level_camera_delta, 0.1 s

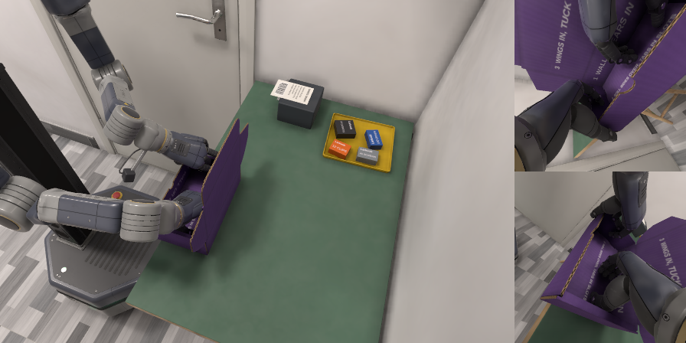R -134 767 400, 17 99 -4, 36 -2 93, 44, tips 15 21 123, 20 81 125, 4 78 125, -13 80 122, -28 82 109. L -128 745 558, 24 88 41, -92 8 37, 42, tips 18 2 126, 20 -69 125, 5 -40 64, -15 -81 123, -20 -38 54. Base. Camera 1605, 2 81 59, 100 -2 0

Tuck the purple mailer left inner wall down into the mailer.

R498513499500499502505t500495501i501497500m500500500l500500500 L504503504492494506501t498502499i498498500m500500501r506497500l500501501 B500500500
